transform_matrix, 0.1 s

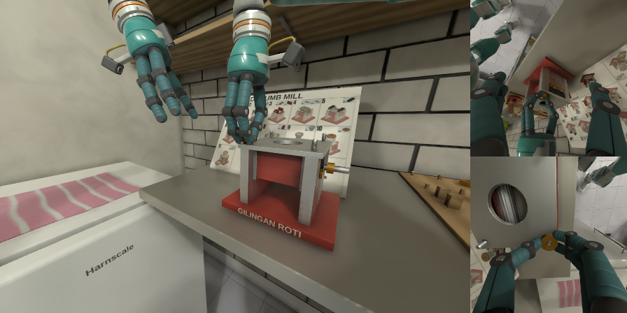R 461 -155 155, 1 1 -100, -57 82 0, 15, tips 0 -18 145, 12 14 146, -12 15 147. L 515 -44 196, -14 -40 -91, 94 -34 0, 126, tips 0 75 146, 12 -74 146, -12 -74 147. Base. Head -20 14. Camera 196 -32 185, 91 -33 -24, -34 -94 0
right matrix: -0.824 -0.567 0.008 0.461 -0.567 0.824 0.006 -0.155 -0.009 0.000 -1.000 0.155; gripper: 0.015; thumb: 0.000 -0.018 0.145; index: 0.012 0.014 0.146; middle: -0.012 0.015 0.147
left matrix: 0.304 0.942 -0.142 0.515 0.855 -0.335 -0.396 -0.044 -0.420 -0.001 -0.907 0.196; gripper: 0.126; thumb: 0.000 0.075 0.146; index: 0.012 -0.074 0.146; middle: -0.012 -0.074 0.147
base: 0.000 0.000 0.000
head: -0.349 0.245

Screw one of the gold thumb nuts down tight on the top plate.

right matrix: -0.857 -0.516 0.008 0.460 -0.516 0.857 0.005 -0.154 -0.009 0.000 -1.000 0.156; gripper: 0.001; thumb: 0.000 0.013 0.128; index: 0.012 -0.007 0.136; middle: -0.012 -0.009 0.136
left matrix: 0.304 0.942 -0.141 0.515 0.855 -0.335 -0.396 -0.044 -0.420 -0.001 -0.907 0.196; middle: -0.012 -0.074 0.146
